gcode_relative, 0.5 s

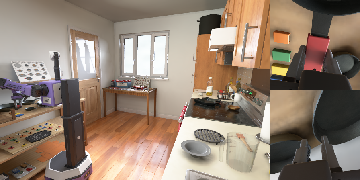R 724 -36 80, 52 16 -84, 20 93 31, 25. L 560 121 70, 0 0 -100, -11 -99 0, 35. Base. Camera -1259 1229 574, 32 -93 -19, -95 -32 0

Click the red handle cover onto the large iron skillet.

T2 G91 G1 X0.5 Y0.1 Z-8.2 A0.0 B0.0 C0.0 S25.2
